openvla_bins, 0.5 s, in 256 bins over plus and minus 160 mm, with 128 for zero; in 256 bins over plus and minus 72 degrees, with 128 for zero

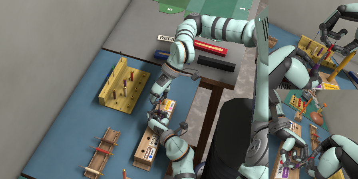R 86 47 1273, -3 69 73, -79 43 -44, 0, tips 15 30 90, 16 44 92, 6 36 57. L 90 78 1320, 19 -61 77, 98 15 -13, 0, tips 15 -29 90, 16 -47 92, 5 -37 54. Base. Camera 1999, 0 -62 -78

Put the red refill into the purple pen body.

133 130 132 128 128 128 1 128 128 128 128 128 128 128 128 128 130 128 128 128 128 128 0 128 128 128 128 128 128 128 128 128 128 128 128
